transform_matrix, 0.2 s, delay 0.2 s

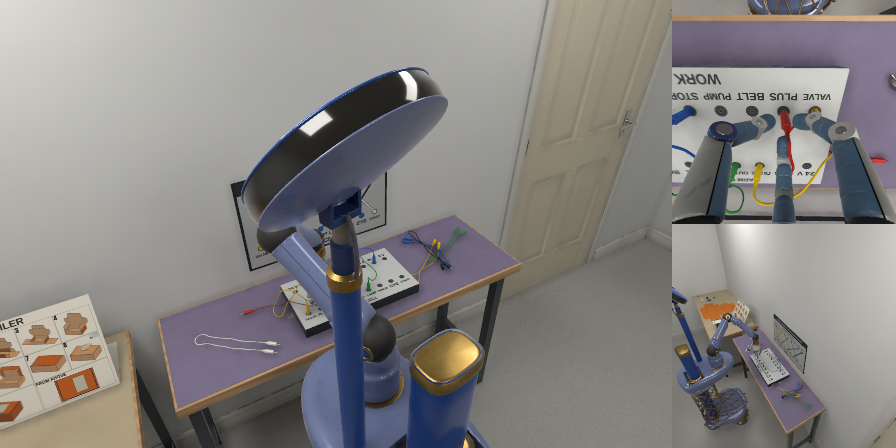R 466 -92 96, 0 -1 -100, 63 78 -1, 24, tips 0 -20 146, 17 10 147, -17 10 147. Base. Camera -493 440 1157, 69 -45 -57, -58 -82 -6
matrix: -0.779 0.627 0.002 0.466 0.627 0.779 -0.009 -0.092 -0.007 -0.006 -1.000 0.096; gripper: 0.024; thumb: 0.000 -0.020 0.146; index: 0.017 0.010 0.147; middle: -0.017 0.010 0.147
base: 0.000 0.000 0.000

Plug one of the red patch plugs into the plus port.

matrix: -0.779 0.627 0.002 0.470 0.627 0.779 -0.009 -0.089 -0.007 -0.006 -1.000 0.096
